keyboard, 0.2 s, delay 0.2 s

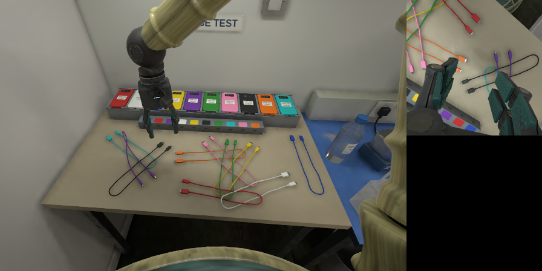R -124 404 445, 2 100 -6, -96 0 -27, 60. Base. Camera 1396, 0 70 71, 100 0 0

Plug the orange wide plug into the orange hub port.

> d13 f26 w3 k1 q19
